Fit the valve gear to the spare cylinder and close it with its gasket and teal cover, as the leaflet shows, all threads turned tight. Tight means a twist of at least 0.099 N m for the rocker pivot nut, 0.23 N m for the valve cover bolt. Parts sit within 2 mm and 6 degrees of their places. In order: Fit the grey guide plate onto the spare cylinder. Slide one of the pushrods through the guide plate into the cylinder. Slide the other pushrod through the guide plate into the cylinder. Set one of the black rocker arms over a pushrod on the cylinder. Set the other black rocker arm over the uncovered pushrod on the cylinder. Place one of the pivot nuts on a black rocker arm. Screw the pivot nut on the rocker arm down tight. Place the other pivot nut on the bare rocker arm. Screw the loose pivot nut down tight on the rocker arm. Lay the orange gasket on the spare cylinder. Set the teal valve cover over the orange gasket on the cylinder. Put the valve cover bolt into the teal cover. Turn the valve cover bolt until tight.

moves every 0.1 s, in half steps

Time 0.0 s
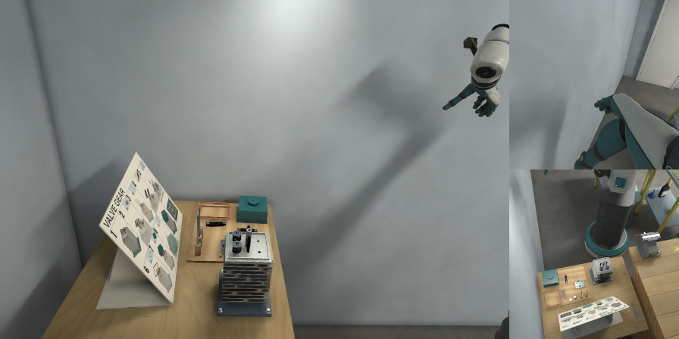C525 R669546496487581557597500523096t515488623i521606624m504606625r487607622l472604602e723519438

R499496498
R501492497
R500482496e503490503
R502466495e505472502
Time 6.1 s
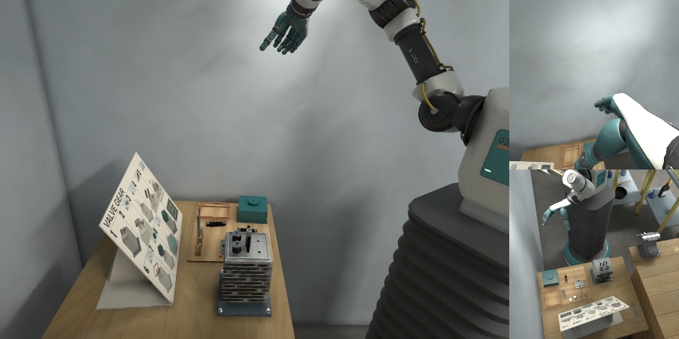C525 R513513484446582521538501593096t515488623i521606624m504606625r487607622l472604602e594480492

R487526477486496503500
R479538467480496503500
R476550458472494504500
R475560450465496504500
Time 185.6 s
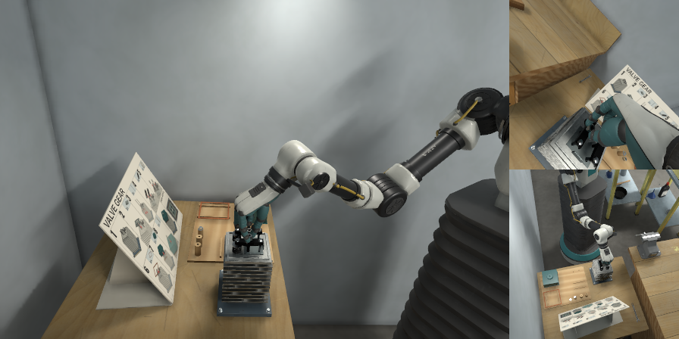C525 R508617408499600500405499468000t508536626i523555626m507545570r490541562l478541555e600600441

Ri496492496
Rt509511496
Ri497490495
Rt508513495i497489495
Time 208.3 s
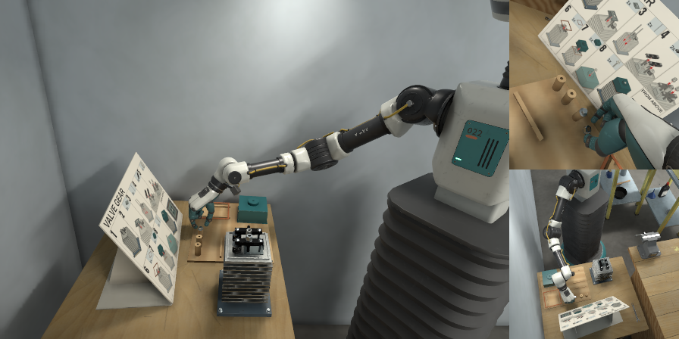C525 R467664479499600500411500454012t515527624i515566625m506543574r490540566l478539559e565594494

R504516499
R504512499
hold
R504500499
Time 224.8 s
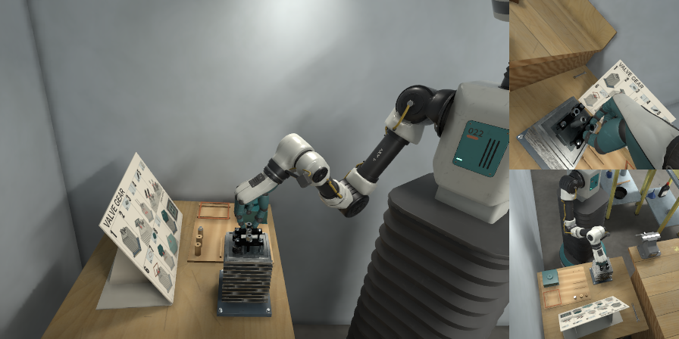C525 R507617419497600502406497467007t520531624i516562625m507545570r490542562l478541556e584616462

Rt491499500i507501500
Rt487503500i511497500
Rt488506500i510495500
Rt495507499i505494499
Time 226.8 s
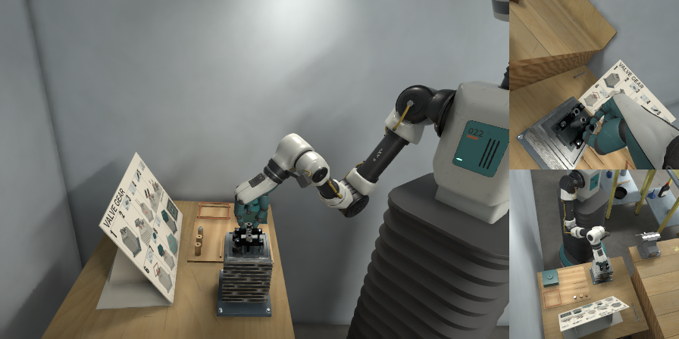C525 R507617419497600502406497467008t519530624i516562625m507545569r490542562l478541556e584616462

Rt489502500i510499500
Rt487505500i512496500
Rt492506500i507494500
Rt499508499i500492498
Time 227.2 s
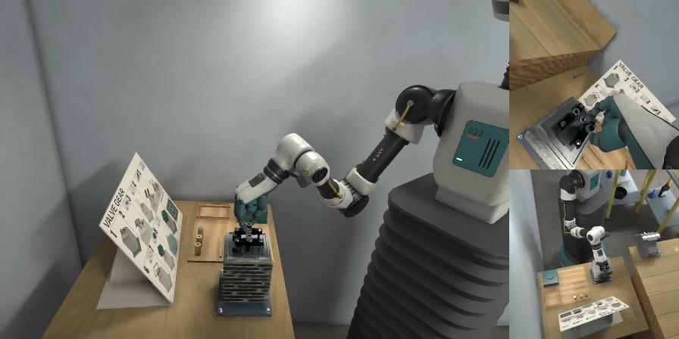C525 R507617419497600502406497467001t506535624i529559626m507545569r490542562l478541556e584616462

Rt507511498i495488496
Rt509512497i493486495
Rt510507499i495491497
Rt510507498
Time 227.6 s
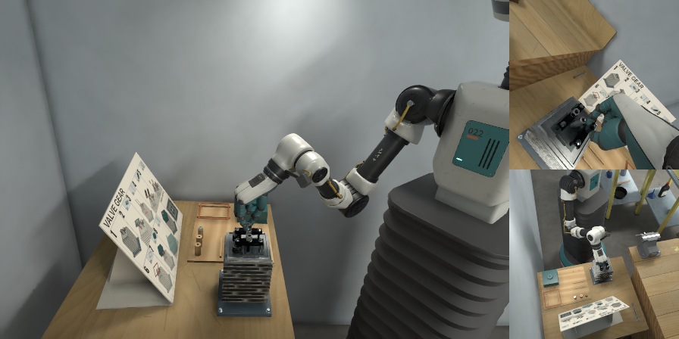C525 R507617419497600502406497467000t508538624i524556625m507545569r490542562l478541556e584616462

Ri496491496
Rt510509497i496490496
R504498499t510510496i496489495
Rt510512495i497489495
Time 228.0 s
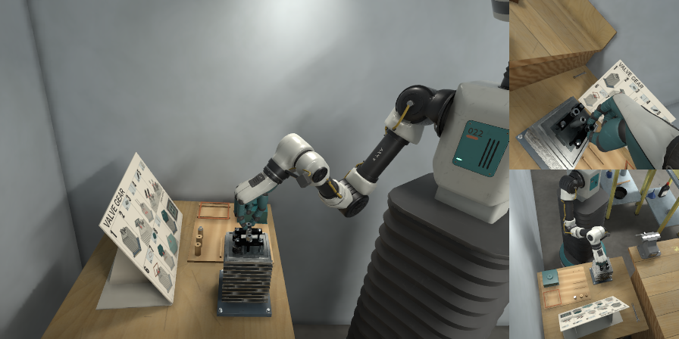C525 R507617419497600502406497467001t512536624i521557625m507545569r490542562l478541556e584616462

Ri497488495
hold
Rt508514496
Rt504499500i498501500
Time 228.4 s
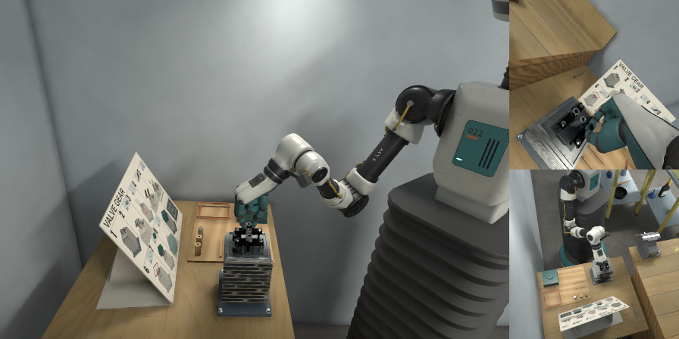C525 R507617419497600502406497467002t517534624i517558625m507545569r490542562l478541556e584616462

Rt504496500i499504500
Ri499504500
Rt497497500i503503500
Rt490500500i508500500
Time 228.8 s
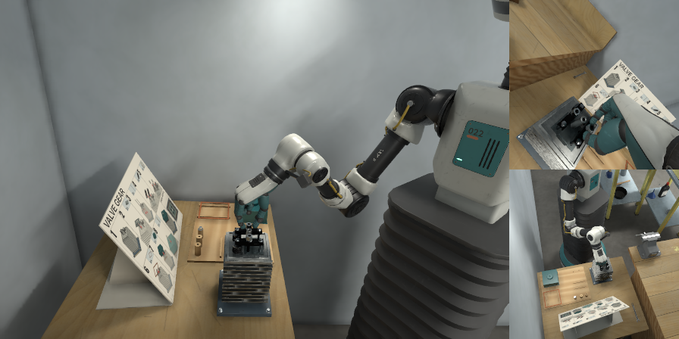C525 R507617419497600502406497467008t518530624i518563625m507545569r490542562l478541556e585616462

Rt487504500i511497500
Rt489505500i510495500
Rt497507499i504493499
Rt504510499i497490498
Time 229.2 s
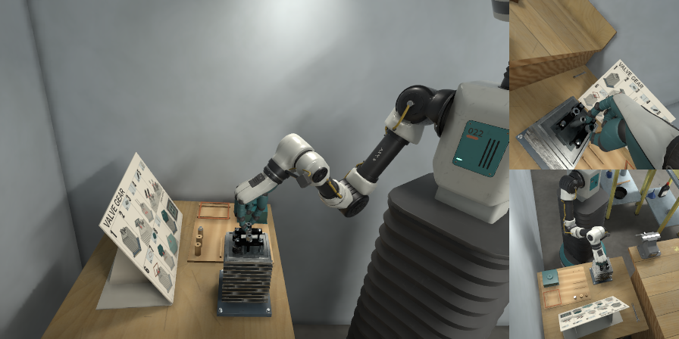C525 R507617419497600502406497467000t506537624i528557625m507545569r490542562l478541556e584616462

Rt509512498i493486496
Rt510508499i494490497
hold
Rt510508498
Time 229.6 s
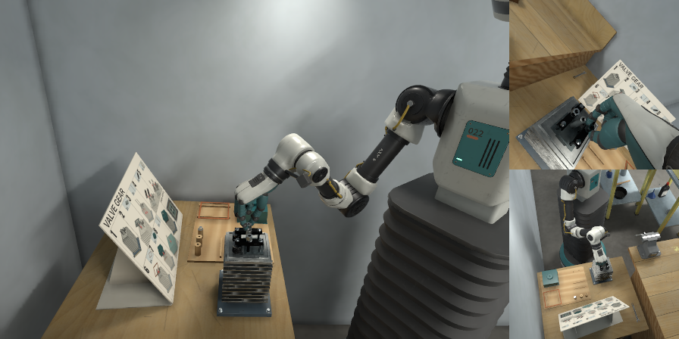C525 R507617419497600502406497467000t509538624i524556626m507545569r490542562l478541556e584616462

Rt510509497i496490495
Rt510509496i496489495
Rt510510496i495488495
Rt510512495
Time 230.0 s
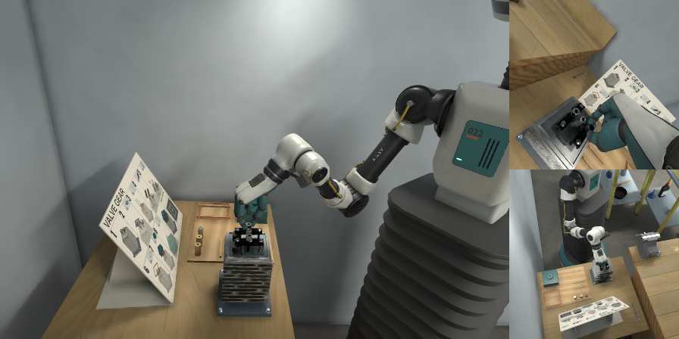C525 R507617419497600502406497467001t513535624i519558626m507545569r490542562l478541556e584616462

hold
Ri500487495
Rt504500500i499500500
Rt504497500i499503500
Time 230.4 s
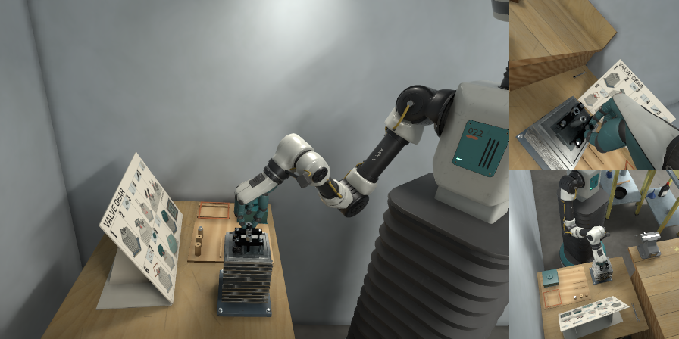C525 R507617419497600502406497467003t518534624i516559626m507545569r490542562l478541556e585616462

Rt503496500i499504500
Rt499497499i501503499
Rt493499499i506501499
Rt487502500i510498500
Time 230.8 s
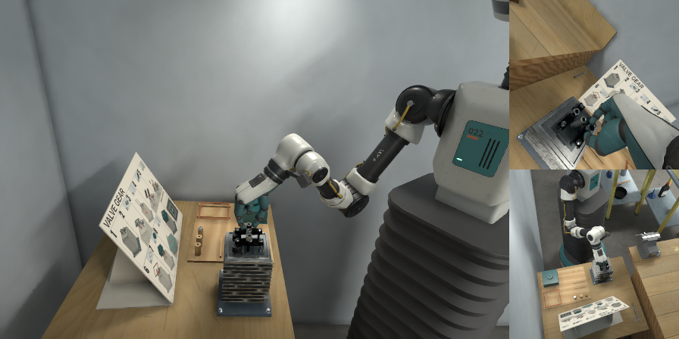C525 R507617419497600502406497467007t515531624i520562625m507545569r490542562l478541556e585616462

Rt487505500i511495500
Rt493506500i506494500
Rt502509499i500492498
Rt508512498i495488496
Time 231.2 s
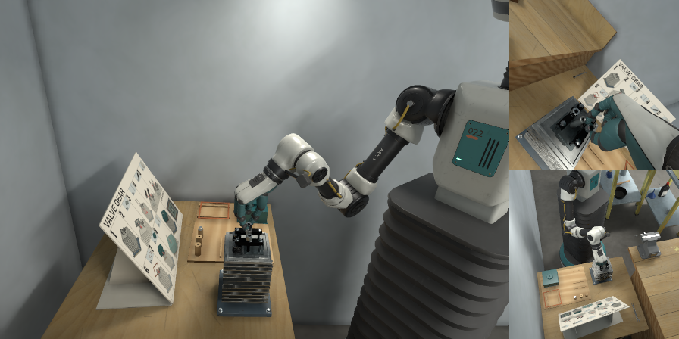C525 R507617419497600502406497467000t507538623i527556625m507545569r490542562l478541556e584616462

Rt509512498i494487496
Rt510507499i495491497
Rt510507498
Ri495490496
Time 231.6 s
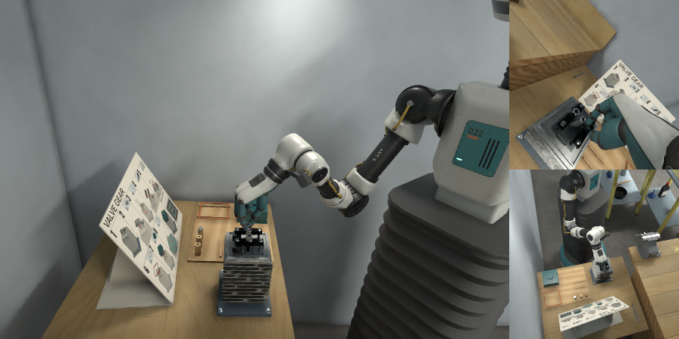C525 R507617419497600502406497467000t509538624i525556625m507545569r490542562l478541556e584616462

Rt510509496i495490495
Rt510510496i495489495
Rt510511496
Ri497488495
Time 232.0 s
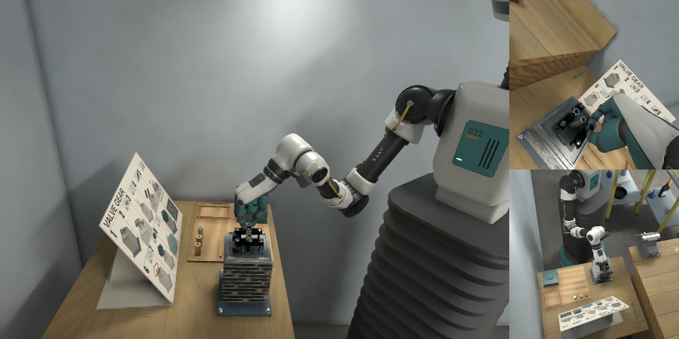C525 R507617419497600502406497467001t513535624i519558625m507545569r490542562l478541556e584616462

Rt509513495
Ri500487495
Rt504499500i499501500
Rt503496500i499504500
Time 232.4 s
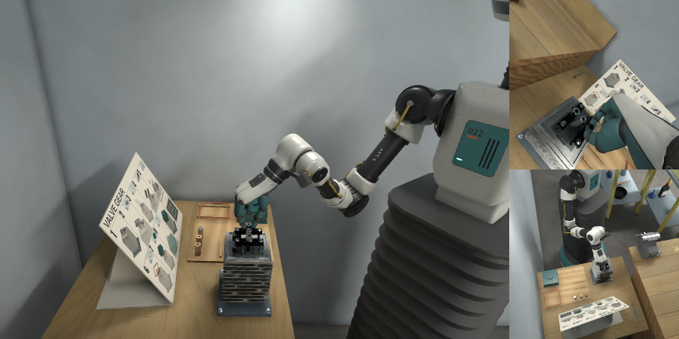C525 R507617419497600502406497467004t519533624i516559625m507545569r490542562l478541556e585616462

Rt501496500i499504500
Rt495497500i504503500
Rt489500500i509500500
Rt487504500i512496500
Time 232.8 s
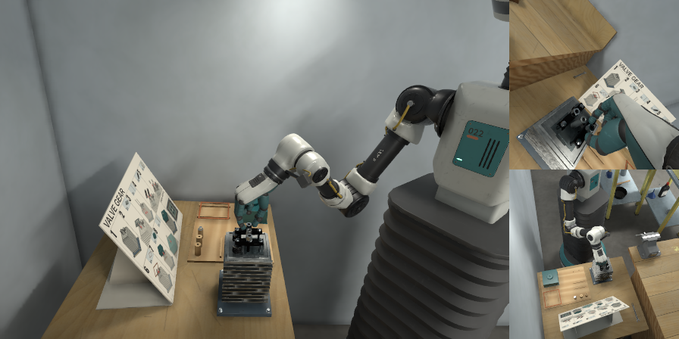C525 R507617419497600502406497467008t512531624i522562625m507545569r490542562l478541556e585616462

Rt491506500i509494500
Rt498508499i502492499
Rt506511498i496489497
Rt509512497i493486495
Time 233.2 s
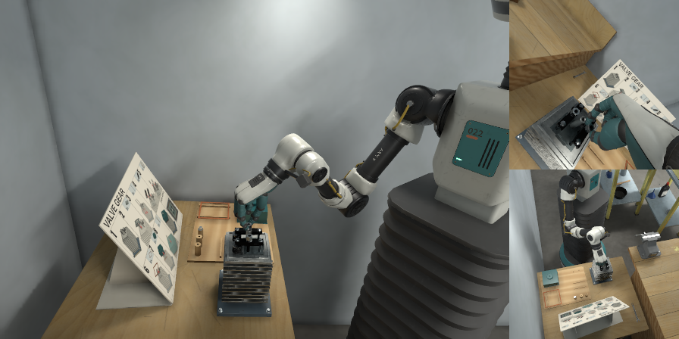C525 R507617419497600502406497467000t508539624i527555625m507545569r490542562l478541556e584616462

Rt510507499i495490497
Ri496491497
Rt510508498i496491496
Rt510509497i495490495
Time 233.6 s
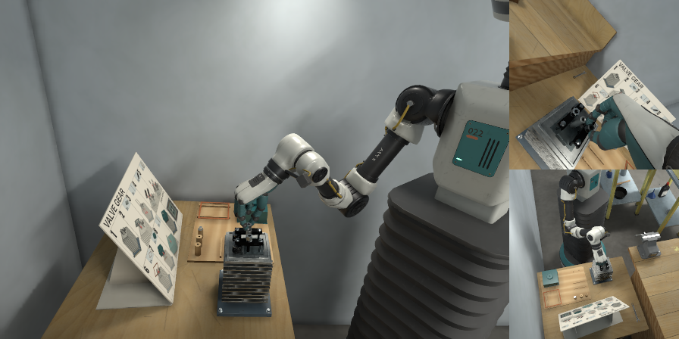C525 R507617419497600502406497467000t509538624i524556626m507545569r490542562l478541556e584616462

Rt510510496
Rt511511496i496489495
Ri497488495
Ri497487495
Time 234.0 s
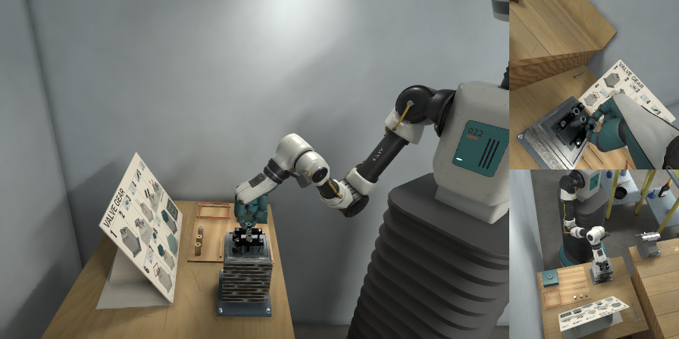C525 R507617419497600502406497467001t514535624i519558625m507545569r490542562l478541556e584616462

Rt508513495
Rt505500500i498500500
Rt503497499i499503500
Rt502496500i500504500
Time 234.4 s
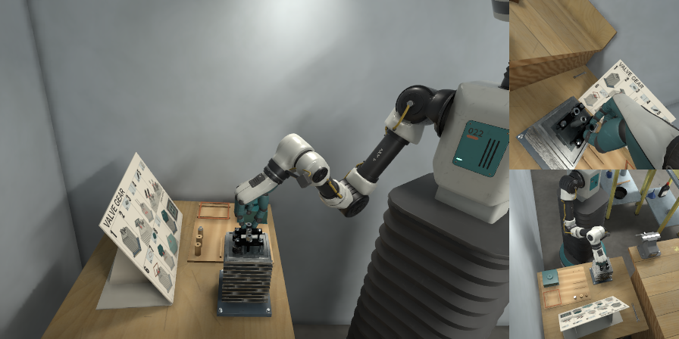C525 R507617419497600502406497467005t519533624i515560625m507545570r490542562l478541556e585616462

Rt498497499i502503499
R502498499t492499500i507501500
Rt487503500i511498500
Rt488505500i511495500
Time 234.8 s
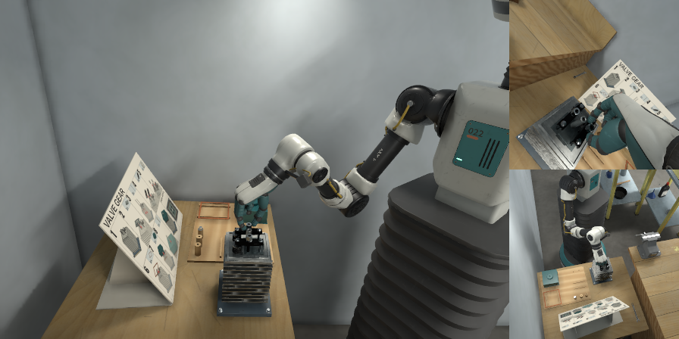C525 R507617419497600502406497467006t509532624i525561625m507545569r490542562l478541556e585616462

Rt495507499i505493499
Rt503509499i498491498
Rt509512498i494487496
Rt510508499i494490497
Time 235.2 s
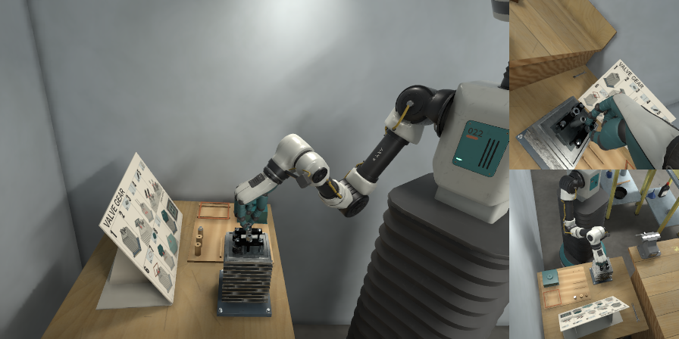C525 R507617419497600502406497467000t508539624i526555625m507545569r490542562l478541556e585616462

hold
Rt510507498
Rt510508497i496490496
Rt510509496i496489495
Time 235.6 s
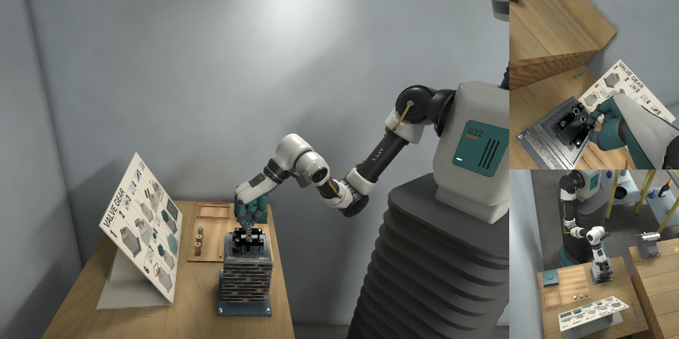C525 R507617419497600502406497467000t511537624i523557626m507545569r490542562l478541556e584616462

Rt510510496i496489495
Rt509512496i496488495
Rt509513496
hold
